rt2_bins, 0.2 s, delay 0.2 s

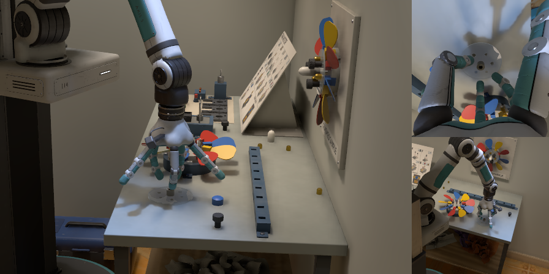R 509 -109 49, 0 1 -100, -61 79 1, 50, tips 0 -33 147, 113 -37 129, 20 27 147, -20 26 147, -113 -37 129. Camera 1183 -1358 614, -40 86 -31, 90 43 3

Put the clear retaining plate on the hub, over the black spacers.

0 128 129 128 128 129 134 173 128 128 128 128 128 128 128 128 128 128 128 128 128 128 128
